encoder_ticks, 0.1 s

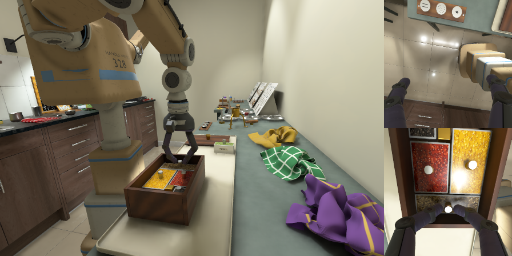R joints 96 35 -123 111 -60 -4 -5, 329 -262 72, -4 1 -100, -98 21 4, 17, tips 0 -17 146, 0 17 146. L joints -3 127 7 136 -64 26 -124, 242 419 278, 0 0 -100, 0 -100 0, 126, tips 0 75 146, 0 -74 147. Torso joints 606. Base. Camera 397 -759 295, -5 97 -24, 100 4 -5
3139,2443,649,3308,1361,2008,1993,17,0,-17,146,0,17,146,2014,3488,2132,3597,1325,2349,637,126,0,75,146,0,-74,147,606,0,0,2048

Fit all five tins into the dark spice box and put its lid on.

3190,2450,651,3342,1342,2042,2018,18,0,-18,146,0,17,146,2013,3488,2131,3598,1325,2348,637,126,0,75,146,0,-74,147,606,0,0,2048
